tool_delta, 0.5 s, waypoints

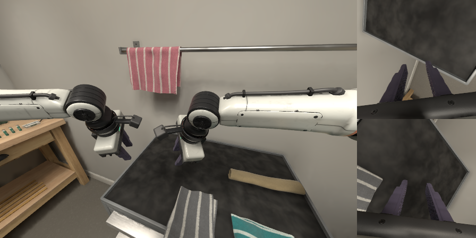R -3 327 327, -22 89 41, -14 -44 88, 43. L -195 322 347, -1 90 43, 14 42 -89, 43. Base. Head 15 28. Camera 1400, 0 47 88, 100 0 0

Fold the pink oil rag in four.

R505571501440486521504 L503394516554524536504 B500500500
